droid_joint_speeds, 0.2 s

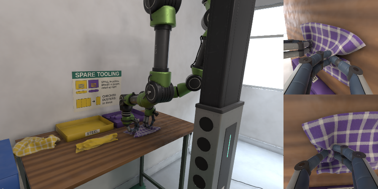R joints -36 5 70 -32 -98 -53, 397 -58 859, 0 1 -100, -2 100 1, 11, tips 0 -14 146, 12 13 147, -12 14 147. L joints -11 -8 86 -2 -78 -75, 389 81 874, 4 -62 -78, -6 78 -62, 0, tips 0 5 145, 12 -7 146, -12 -6 146. Torso joints 839. Base. Camera -430 777 1344, 73 -66 -21, -66 -75 4

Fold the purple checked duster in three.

[-0.02, 0.02, -0.03, 0.01, 0.00, 0.02, 1.00, 0.000, 0.002, -0.002, 0.000, -0.014, -0.002, 0.000, -0.015, -0.003, -0.02, 0.00, -0.01, 0.00, 0.00, 0.02, 1.00, 0.000, 0.000, 0.000, 0.000, 0.000, 0.000, 0.000, 0.000, 0.000, 0.000, 0.000, 0.000, 0.00]
